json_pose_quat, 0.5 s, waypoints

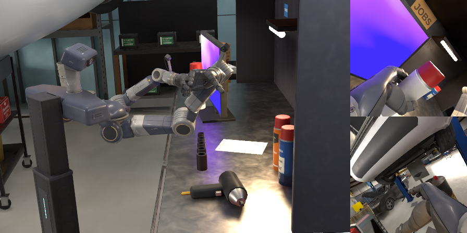R 61 -767 1483, -55 -81 -22, -83 49 27, 94, tips 15 -9 124, 21 98 127, 4 102 126, -13 103 121, -27 98 106. L 482 -305 1344, -44 -89 -13, -90 44 0, 57, tips 13 -14 124, 20 -85 126, 4 -86 125, -13 -87 122, -27 -87 110. Camera -929 -1738 1822, 63 71 -30, 74 -67 -5
{"right": {"position": [0.061, -0.767, 1.483], "rotation": [0.587, 0.458, -0.633, 0.213], "gripper": 0.094, "thumb": [0.015, -0.009, 0.124], "index": [0.021, 0.098, 0.127], "middle": [0.004, 0.102, 0.126], "ring": [-0.013, 0.103, 0.121], "little": [-0.027, 0.098, 0.106]}, "left": {"position": [0.482, -0.305, 1.344], "rotation": [0.559, 0.399, -0.639, 0.347], "gripper": 0.057, "thumb": [0.013, -0.014, 0.124], "index": [0.020, -0.085, 0.126], "middle": [0.004, -0.086, 0.125], "ring": [-0.013, -0.087, 0.122], "little": [-0.027, -0.087, 0.110]}}

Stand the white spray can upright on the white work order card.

{"right": {"position": [0.061, -0.769, 1.482], "rotation": [0.586, 0.459, -0.632, 0.213], "thumb": [0.015, -0.009, 0.125], "index": [0.021, 0.102, 0.125], "little": [-0.028, 0.101, 0.104]}, "left": {"position": [0.482, -0.306, 1.344], "rotation": [0.559, 0.398, -0.639, 0.347], "gripper": 0.042, "thumb": [0.017, -0.049, 0.115], "index": [0.020, -0.065, 0.124], "middle": [0.005, -0.074, 0.123], "ring": [-0.013, -0.082, 0.122], "little": [-0.028, -0.088, 0.110]}}
